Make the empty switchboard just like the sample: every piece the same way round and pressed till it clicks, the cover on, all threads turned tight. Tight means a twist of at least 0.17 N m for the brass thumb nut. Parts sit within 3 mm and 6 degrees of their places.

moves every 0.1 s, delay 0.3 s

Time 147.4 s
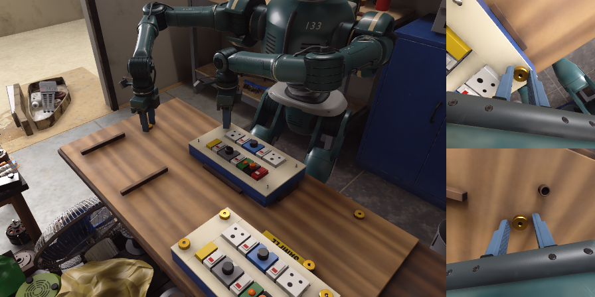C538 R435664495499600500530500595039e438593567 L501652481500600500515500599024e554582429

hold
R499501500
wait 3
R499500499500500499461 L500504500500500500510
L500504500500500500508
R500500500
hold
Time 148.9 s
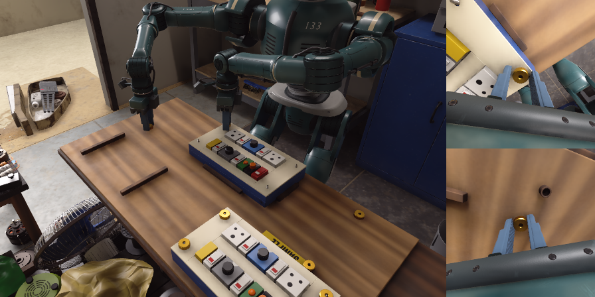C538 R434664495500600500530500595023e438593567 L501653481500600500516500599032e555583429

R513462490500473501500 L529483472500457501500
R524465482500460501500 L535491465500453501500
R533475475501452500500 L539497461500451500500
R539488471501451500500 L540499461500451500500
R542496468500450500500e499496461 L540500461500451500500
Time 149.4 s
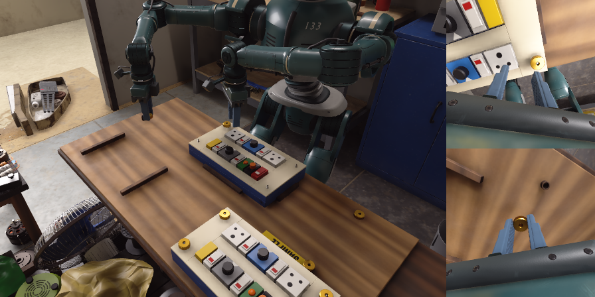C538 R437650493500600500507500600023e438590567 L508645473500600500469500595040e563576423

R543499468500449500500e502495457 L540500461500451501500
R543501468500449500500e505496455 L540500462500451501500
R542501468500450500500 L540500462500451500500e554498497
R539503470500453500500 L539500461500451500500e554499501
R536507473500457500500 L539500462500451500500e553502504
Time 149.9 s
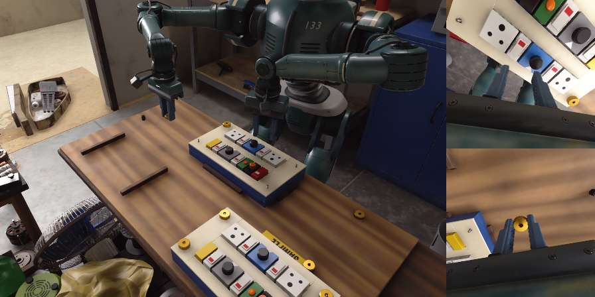C538 R457643476500600500423500564023e437587547 L529644450499600500405499531040e592573411

R527510480500468500500 L540500461500451500500
R514512490499483500500 L539500461500451500500
R505510496499493499500 L539500461500451500500
R501504499 L539500462500451500500
L539501462500452500500e536508516
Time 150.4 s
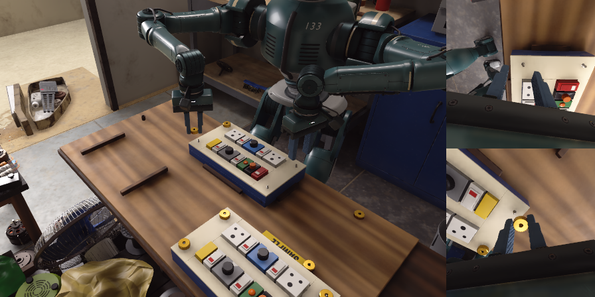C538 R477646460500600501401500487023e442587525 L551644428499600500419500441040e623574411

L540501461500451499500e531507516
L537505463500454499500e525509514
L533511467500459500500e518510511
L523515476499470500500
L512516488499484499500
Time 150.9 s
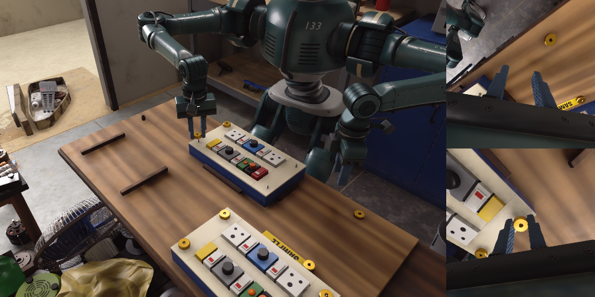C538 R478649459500600500402500481023e442589524 L572644405500600500500500400040e646580419

L503512496499494499500
L500505499
L500501500500500500500
hold
hold
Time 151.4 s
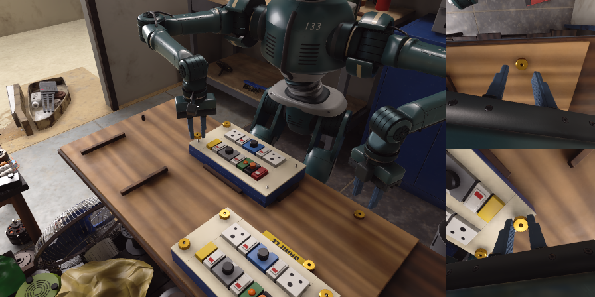C538 R478649459500600500402500481023e442589524 L582651394500600500546500411040e651583422

R500502500
R501505500
R501506500
R501506500
R500506500
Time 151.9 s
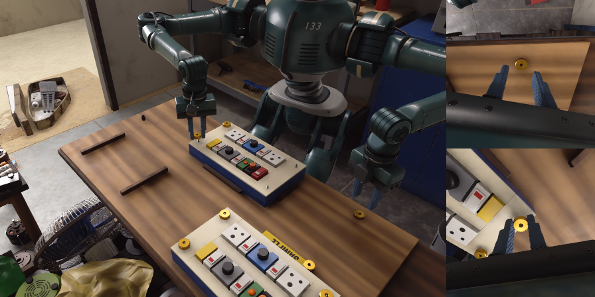C538 R478649459500600500402500481023e442589524 L582652394500600500546500411040e651584422

R500507500
hold
hold
hold
R499504500500524500500 L499505499
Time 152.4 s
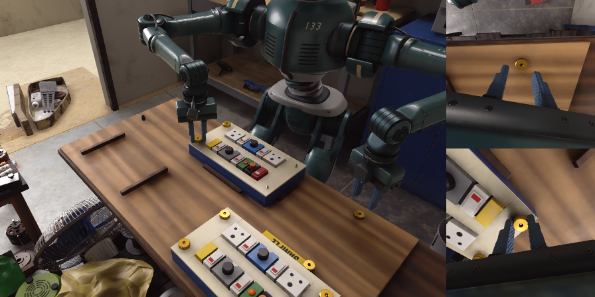C538 R479652459500600500402500481023e442590524 L582652394500600500546500411040e651584422

R499504500500548500500 L499512498
R498504501500557500500 L499521497
R498504501500558500500 L499526498
R498504501500558499500 L500523499
R498504501500558499500e500499500 L500515500
R498504501500558499500
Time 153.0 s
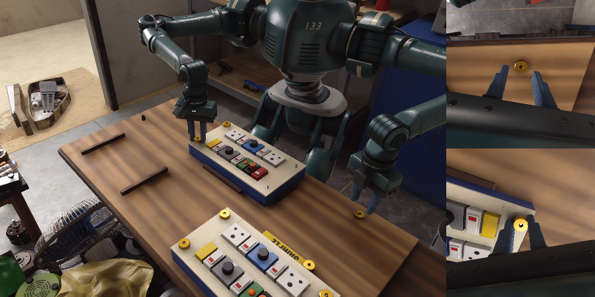C538 R478652459500600499407500537023e442591524 L582657393500600500546500411040e650585421

R499504501500558499500 L499502500
R499504502500558499500
R499504502500558499500
R499504502500558499500
R499504502500558499500 L500499500
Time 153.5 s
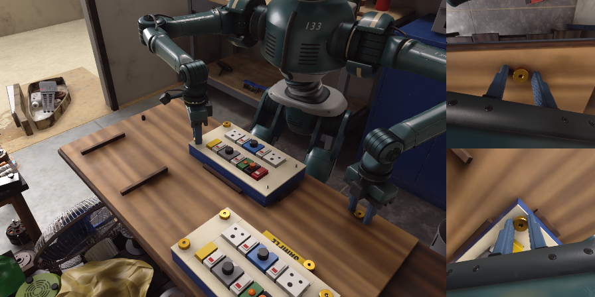C538 R478652459500600500490500599023e442591524 L582664393500600500546500411040e649586420

R500504502500558500500e500500500
R500504502500558500500e500499500
R500504502500559499500e500500500
R500504501500558499500e500502500 Le500497500
R500504501501558499500
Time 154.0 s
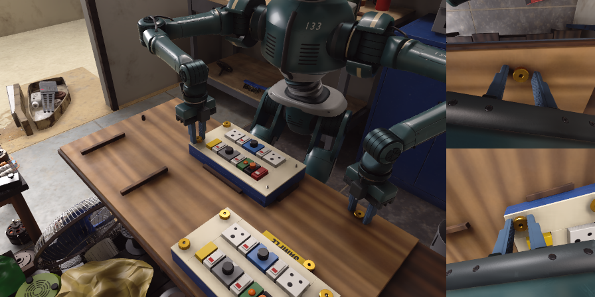C538 R478652460500600500583500555023e442592524 L582664393500600500546500411040e649586420

R500504501501558499500
R500504501500558499500
R500504501500558499500
R500504500500559499500
R500504500500558499500e500501500
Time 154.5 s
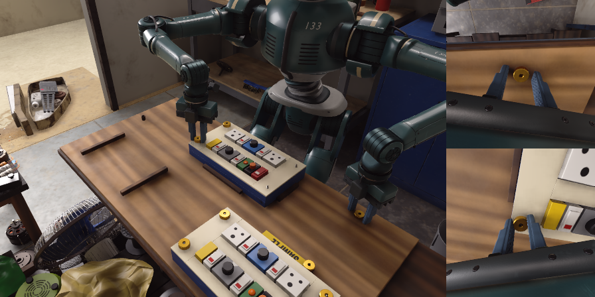C538 R479652460500600500587500451023e442592524 L582664393500600500546500411040e649585420

R500503500500557499500
R500503500500554499500
R500503500500535499500
hold
hold
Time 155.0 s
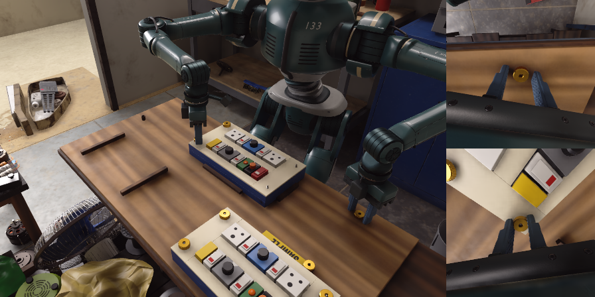C538 R479652459499600500498500400023e442593524 L582664393500600500546500411040e649585420

hold
R500503501500501499510 L500500500500500500461
R500503501500501499508
R500502500
hold
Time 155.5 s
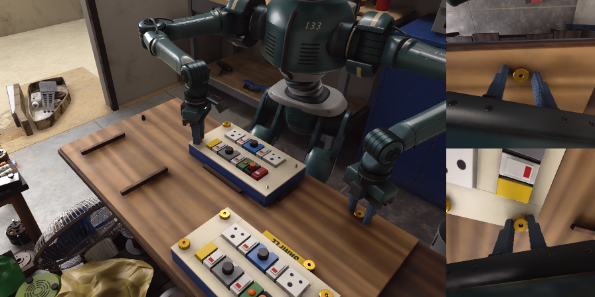C538 R479652459499600500468500405023e442594524 L582664393500600500546500411040e649585420

hold
hold
R500497500 L500497500
R499491501 L500491500
R495483509 L499481501500495500500
R489476520 L497470503500486500500
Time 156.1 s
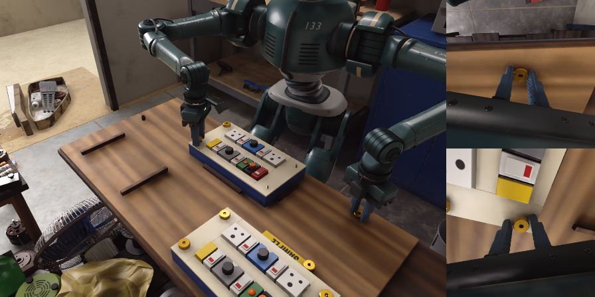C538 R479653459500600500467500406031e442594524 L582664393500600500546500411023e649585420

R483477532 L491465509500475500500
R477483541 L482465517500462500500
R474488546 L474473524500454500500
R473491548 L469485529500452500500e481485490
R474491548 L467493533500450500500
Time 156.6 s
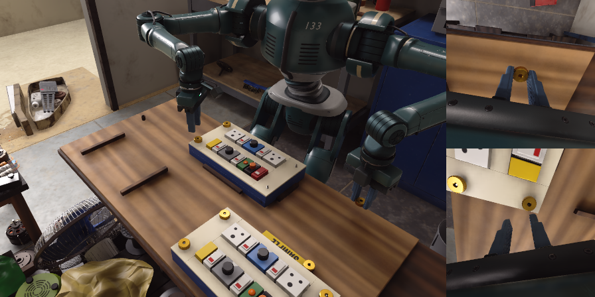C538 R475644468500600500467500406031e439590533 L580652395500600500564500423023e650583421

R474492547 L466498534500450500500
R475493546 L465501533500450501500
R476493542 L465501533500450501500e463487488
R481495533 L468503532500453501500
R488497522 L472507528500458500500
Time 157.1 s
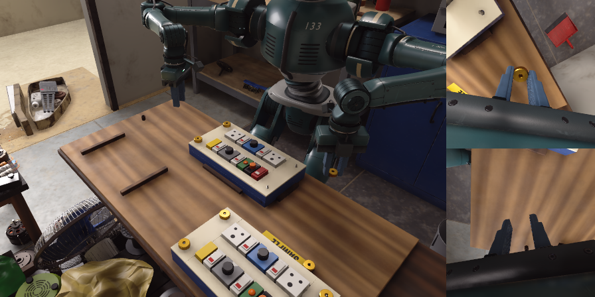C538 R461638494500600500467500406031e438589565 L564644412500600500600500503023e638576415

R494498512 L480511519500468500500
R497499504 L489512510500482501500
L497509504500493501500
L500504501
hold
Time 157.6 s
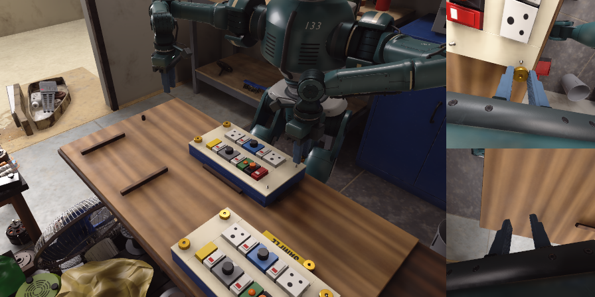C538 R453636511500600500467500405031e444589584 L548647429501600500567500574023e619572411

hold
L500502498
L500504497
L500505498
L500505499
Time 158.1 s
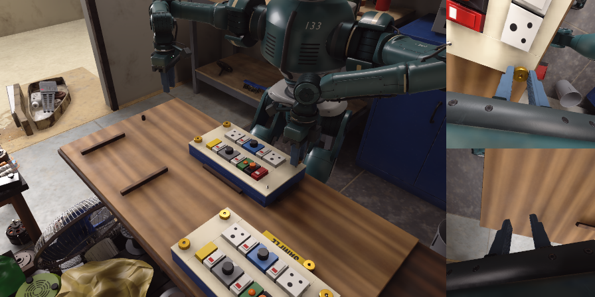C538 R453635511500600500467500405031e444589584 L547649430500600500562500578023e618573410

L500506500
L500507500
hold
hold
L500503499500524500500e497499501
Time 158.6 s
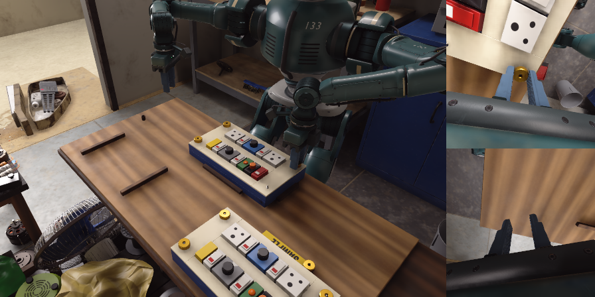C538 R453635511500600500467500406031e444589584 L547652429500600500562500578023e617574410

R500500500 L500503499500548499500
L500503499500557499500
L500503499500558499500
L500503499500558499500e500502499
L500503499500558499500
